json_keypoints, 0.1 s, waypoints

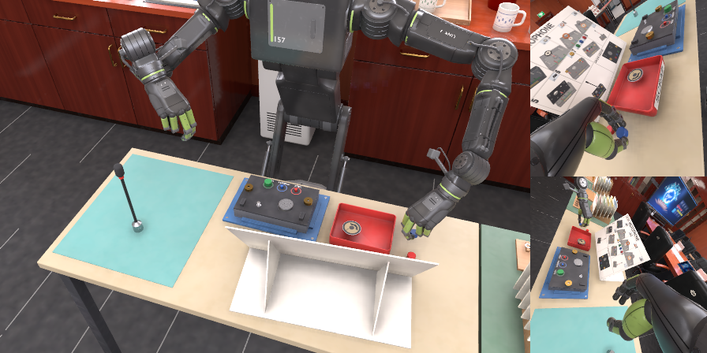R 498 -176 1084, 0 0 -100, 50 87 0, 31, tips 15 24 124, 24 70 125, 6 70 125, -10 40 66, -21 40 59. L 434 433 842, 0 0 -100, -71 71 0, 15, tips 15 -32 124, 24 -61 126, 6 -62 125, -10 -41 57, -22 -41 52. Base. Camera 1280 328 1789, -68 -25 -69, -32 95 -2
{"right": {"points": [498.5, -176.1, 1203.8, 485.4, -198.2, 1083.8, 511.0, -153.8, 1083.8], "thumb": [15.4, 23.6, 124.3], "index": [24.0, 69.9, 125.0], "middle": [6.0, 69.9, 125.2], "ring": [-10.0, 40.3, 66.3], "little": [-21.2, 39.6, 59.2]}, "left": {"points": [434.8, 432.7, 962.2, 422.0, 445.3, 842.3, 446.8, 420.5, 842.1], "thumb": [15.0, -31.7, 124.4], "index": [23.9, -61.4, 125.8], "middle": [6.3, -62.0, 125.1], "ring": [-9.6, -41.1, 57.2], "little": [-21.5, -41.1, 51.6]}, "base": [0.0, 0.0, 0.000]}

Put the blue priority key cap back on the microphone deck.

{"right": {"points": [498.1, -176.7, 1203.9, 484.8, -198.7, 1083.9, 510.9, -154.7, 1083.9], "thumb": [15.5, 23.5, 124.4], "index": [23.6, 69.3, 125.1], "middle": [6.0, 69.2, 125.2], "little": [-21.7, 39.6, 58.6]}, "left": {"points": [429.0, 423.6, 977.7, 421.5, 430.9, 857.7, 435.7, 416.7, 857.6], "thumb": [15.8, -41.6, 121.2], "index": [22.9, -56.0, 123.8], "middle": [6.1, -58.3, 124.0], "ring": [-9.7, -41.8, 55.8], "little": [-21.1, -41.0, 51.6]}, "base": [0.4, 0.2, 0.000]}
